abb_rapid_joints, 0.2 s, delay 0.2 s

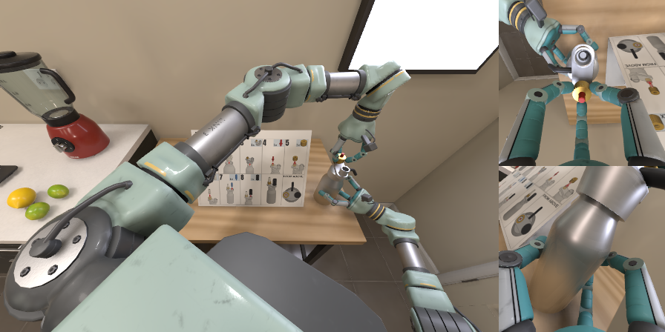R joints 37 16 -32 57 -77 74 154, 595 -11 895, 20 98 1, 98 -20 -1, 63, tips 0 -61 146, 16 23 143, -18 23 143. L joints 99 3 -97 56 -114 109 165, 601 2 1035, 0 0 -100, -85 53 0, 29, tips 0 22 147, 20 -11 147, -20 -12 147. Torso joints 390. Base. Head 33 47. Camera 93 42 1424, 57 37 -73, 54 -84 0
T_ROB_R: MoveAbsJ [37.1,15.9,-31.8,56.5,-76.5,73.8,153.7], vmax, fine, tool0;
T_ROB_R: g_MoveTo 62.7;
T_ROB_R: Set_thumb [0.0,-61.4,146.2];
T_ROB_R: Set_index [16.0,22.6,142.8];
T_ROB_R: Set_middle [-17.7,23.0,143.1];
T_ROB_L: MoveAbsJ [99.3,2.7,-97.1,55.5,-113.9,109.0,165.2], vmax, fine, tool0;
T_ROB_L: g_MoveTo 29.1;
T_ROB_L: Set_thumb [0.0,22.2,147.1];
T_ROB_L: Set_index [19.5,-11.5,147.2];
T_ROB_L: Set_middle [-19.7,-11.6,146.7];
Set_torso [389.9];
Set_base [0.0,0.0,0.0];
Set_head [32.7,47.0];

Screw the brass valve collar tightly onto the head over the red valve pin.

T_ROB_R: MoveAbsJ [37.0,15.9,-31.9,56.0,-76.8,74.0,152.8], vmax, fine, tool0;
T_ROB_R: g_MoveTo 47.6;
T_ROB_R: Set_thumb [0.0,-36.4,145.2];
T_ROB_R: Set_index [19.0,7.6,141.8];
T_ROB_R: Set_middle [-22.6,4.9,142.1];
T_ROB_L: MoveAbsJ [100.2,2.3,-99.8,55.0,-110.5,106.9,131.9], vmax, fine, tool0;
T_ROB_L: g_MoveTo 10.7;
T_ROB_L: Set_thumb [0.0,16.2,145.0];
T_ROB_L: Set_index [12.1,-6.9,144.0];
T_ROB_L: Set_middle [-10.0,-5.9,144.3];
